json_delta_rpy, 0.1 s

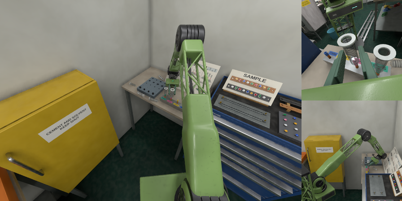R 731 -47 106, -92 20 -35, 21 98 0, 32. Base. Head -5 44. Camera 22 187 741, 72 -6 -69, -9 -100 0

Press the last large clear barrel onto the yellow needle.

{"arm": {"position": {"x": 7.8, "y": -1.8, "z": 2.0}, "rotation": {"roll": -0.5, "pitch": 0.1, "yaw": -0.5}}}
